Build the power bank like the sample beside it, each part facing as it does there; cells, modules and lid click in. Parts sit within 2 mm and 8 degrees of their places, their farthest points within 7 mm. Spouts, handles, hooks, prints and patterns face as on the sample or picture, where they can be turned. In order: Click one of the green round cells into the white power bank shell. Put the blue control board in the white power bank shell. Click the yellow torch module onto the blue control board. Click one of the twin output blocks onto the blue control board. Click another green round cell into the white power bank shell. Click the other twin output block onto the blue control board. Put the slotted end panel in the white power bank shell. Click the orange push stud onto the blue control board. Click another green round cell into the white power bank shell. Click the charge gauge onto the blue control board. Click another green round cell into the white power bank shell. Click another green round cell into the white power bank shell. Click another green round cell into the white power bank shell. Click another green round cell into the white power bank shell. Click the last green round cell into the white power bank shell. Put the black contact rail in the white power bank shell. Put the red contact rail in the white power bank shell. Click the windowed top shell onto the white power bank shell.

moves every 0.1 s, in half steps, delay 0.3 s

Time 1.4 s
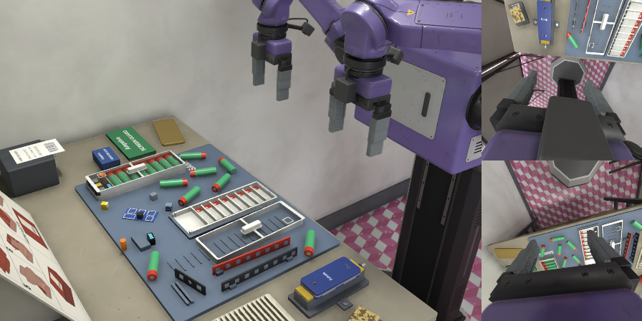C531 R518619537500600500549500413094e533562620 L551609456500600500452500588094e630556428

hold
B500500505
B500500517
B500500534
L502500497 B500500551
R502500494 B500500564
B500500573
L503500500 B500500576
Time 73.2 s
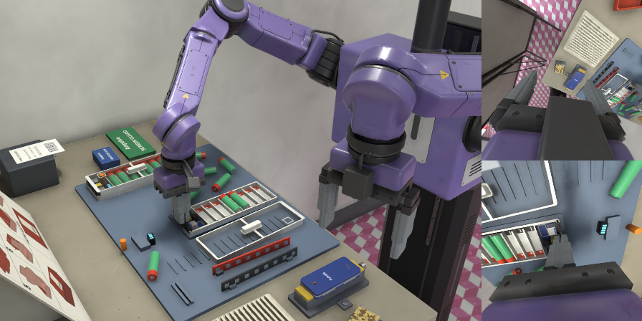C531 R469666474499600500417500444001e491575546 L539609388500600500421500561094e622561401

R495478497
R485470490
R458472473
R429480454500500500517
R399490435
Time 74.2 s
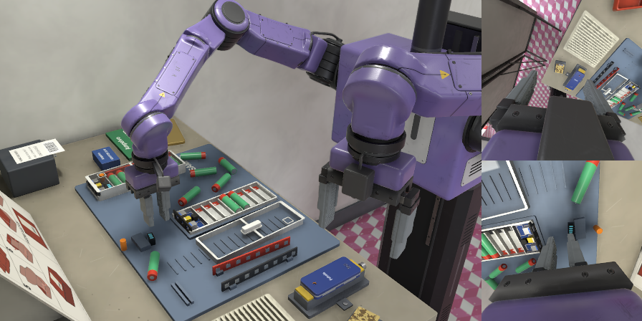C531 R451660463501600501417501444024e492584530 L539609388500600500421500561094e622561401

R484500491
R494504498
R497506500
R500512500
R500510500
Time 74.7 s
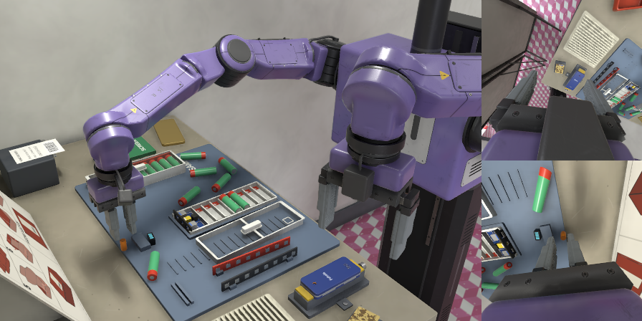C531 R441660456500600501417501444024e494594519 L539609388500600500421500561094e622561401

R500508500
R500504500
hold
hold
hold
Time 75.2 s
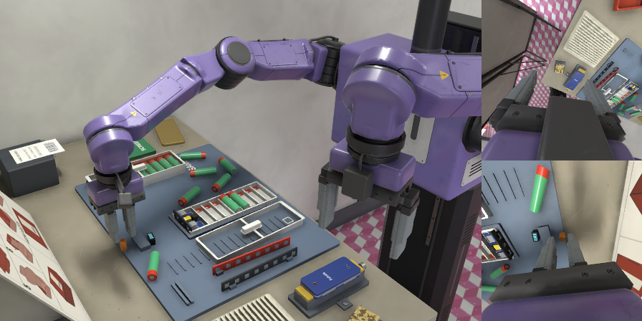C531 R441662456500600500417500444024e494594519 L539609388500600500421500561094e622561401

R499504502500498500500
R498508503
R498516503
R499522502
R500520500
hold
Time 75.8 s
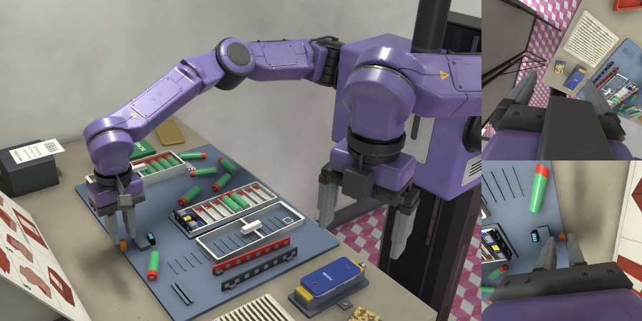C531 R440663456500600501418500443024e494595519 L539609388500600500421500561094e622561401

hold
R500502500500500500476
hold
hold
hold
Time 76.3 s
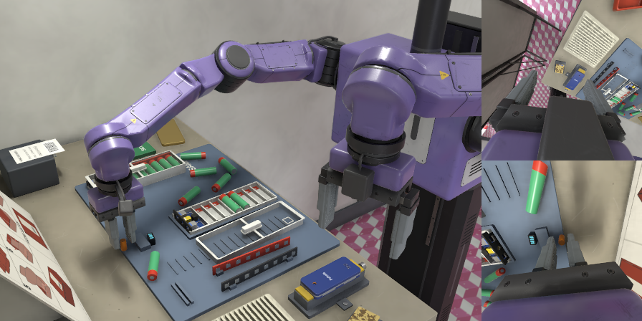C531 R440666456500600500418500443024e494597519 L539609388500600500421500561094e622561401

R500500500
R500496500
R502490501
R507474507
R519462518
R543456540e486416571
R569460562e487400601
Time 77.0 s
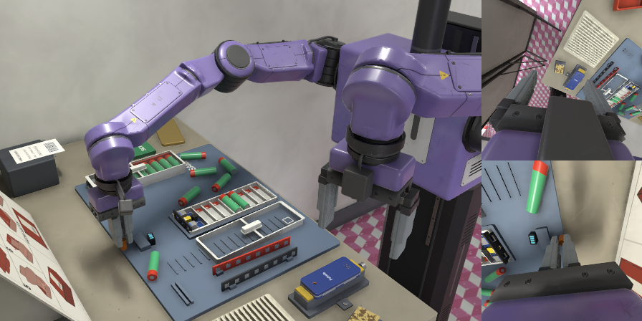C531 R441665456500600501418500443011e494595519 L539609388500600500421500561094e622561401

R594472582e492400622
R607486594e497416628
R612496598e505432624
R606500593501502498500e511448611
R587500577e513464588
